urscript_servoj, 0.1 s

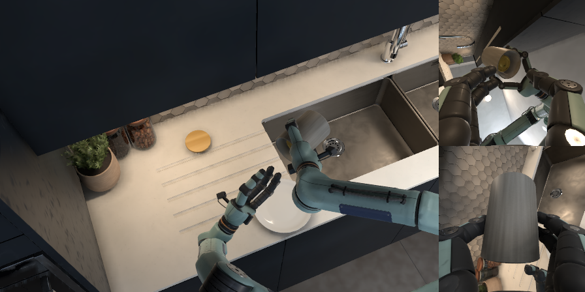R joints -68 45 -24 82 -81 75 -130, 644 114 1243, 79 -33 -52, -60 -23 -77, 85, tips 0 -55 176, 15 54 178, -15 51 178. L joints 36 44 10 105 37 132 -22, 598 241 1192, 27 -76 60, -20 56 80, 60, tips 0 42 176, 15 -40 178, -15 -40 178. Torso joints 517. Camera 20 539 2460, 49 -14 -86, -37 -93 -6
servoj([-1.1871, 0.7806, -0.4112, 1.4303, -1.4147, 1.3016, -2.2748]) # right
rq_move(112) # right
set_thumb([0.000, -0.055, 0.176]) # right
set_index([0.015, 0.054, 0.178]) # right
set_middle([-0.015, 0.051, 0.178]) # right
servoj([0.6251, 0.7657, 0.1827, 1.8291, 0.6529, 2.3101, -0.3831]) # left
rq_move(155) # left
set_thumb([0.000, 0.042, 0.176]) # left
set_index([0.015, -0.040, 0.178]) # left
set_middle([-0.015, -0.040, 0.178]) # left
set_torso([0.517])

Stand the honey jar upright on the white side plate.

servoj([-1.1977, 0.7828, -0.4253, 1.4361, -1.4305, 1.3158, -2.2826]) # right
rq_move(137) # right
set_thumb([0.000, -0.023, 0.171]) # right
set_index([0.015, 0.026, 0.174]) # right
set_middle([-0.015, 0.025, 0.174]) # right
servoj([0.6238, 0.8249, 0.2338, 1.8259, 0.6630, 2.3236, -0.4385]) # left
rq_move(154) # left
set_thumb([0.000, 0.042, 0.177]) # left
